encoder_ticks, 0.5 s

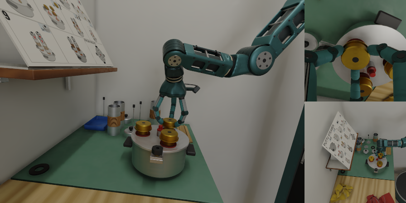R joints -11 29 68 -39 -111 -75, 518 17 148, 0 0 -100, 24 97 0, 48, tips 0 -32 152, 29 17 152, -28 16 152. Torso joints 826. Base. Camera 576 568 341, 2 -97 -22, -100 -4 7
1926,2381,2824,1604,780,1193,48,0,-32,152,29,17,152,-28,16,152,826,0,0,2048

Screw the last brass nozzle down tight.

1923,2384,2822,1606,780,1191,34,0,-24,149,19,11,149,-18,11,149,826,0,0,2048
